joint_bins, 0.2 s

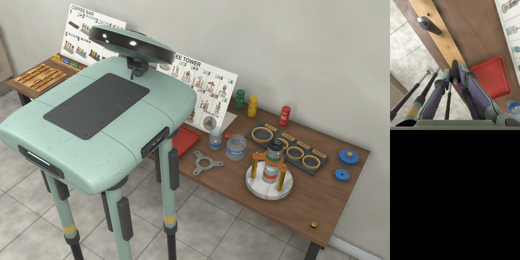R joints -119 83 66 135 -102 -111 103, 407 265 137, 0 0 -100, 87 -50 0, 18. Torso joints 606. Base. Camera -608 -697 1253, 63 40 -66, 55 -83 2

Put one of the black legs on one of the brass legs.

128 129 127 127 127 128 128 25 128 128 128 128
